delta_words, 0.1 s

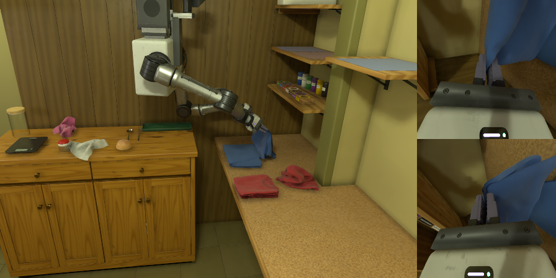R 346 659 1718, 85 51 12, -50 86 -7, 7. L 317 659 1940, 86 51 -1, -51 86 -2, 7. Base. Camera 891, 1 39 92, 100 -2 0

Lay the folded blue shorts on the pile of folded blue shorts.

R left 23 down 17 near 3 tipleft 1 close 3 L left 23 down 16 near 2 tipleft 1 close 7 B500500500
